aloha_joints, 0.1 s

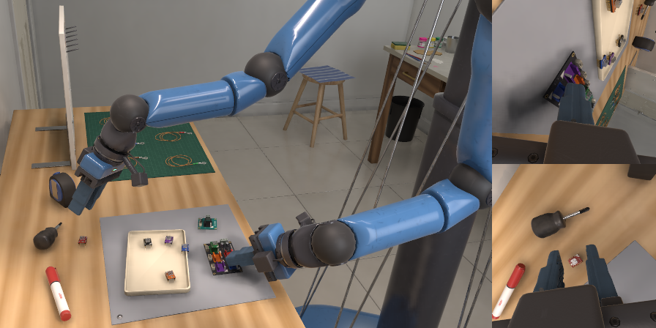R joints -17 41 48 -12 -65 57, 738 -63 880, 45 -6 -89, -56 -79 -23, 29. L joints 7 -15 101 54 -57 16, 459 108 828, 58 -62 -53, 36 -40 85, 0. Torso joints 705. Camera 728 867 1461, -30 -83 -46, -95 30 8
[0.122, -0.267, 1.756, 0.950, -1.004, 0.285, 0.00, -0.288, 0.714, 0.846, -0.205, -1.131, 1.003, 0.31, 0.705]

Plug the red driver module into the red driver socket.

[0.117, -0.263, 1.744, 0.935, -1.002, 0.293, 0.00, -0.323, 0.719, 0.823, -0.278, -1.076, 0.797, 0.31, 0.704]
